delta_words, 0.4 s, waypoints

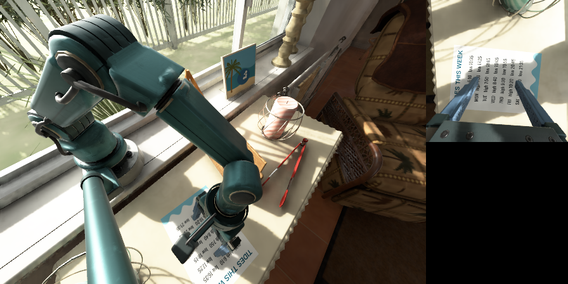R -14 400 29, -22 96 -17, -62 0 78, 80. Camera 426, 0 80 60, 100 0 0

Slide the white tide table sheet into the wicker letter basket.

R down 10 near 4 tipnear 2 tipleft 1
